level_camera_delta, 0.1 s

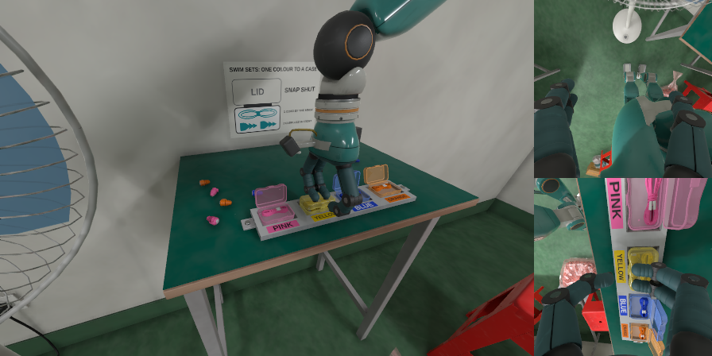R 105 217 268, 4 99 -10, -31 11 94, 21, tips 0 -20 130, 12 18 130, -12 19 130. L -227 -71 -103, 0 100 0, 70 0 71, 126, tips 0 75 145, 12 -74 147, -12 -74 147. Base. Head -45 31. Camera 247, 0 51 86, 100 0 0

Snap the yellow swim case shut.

R500502500500500500499i500500501m500500500 B500500500
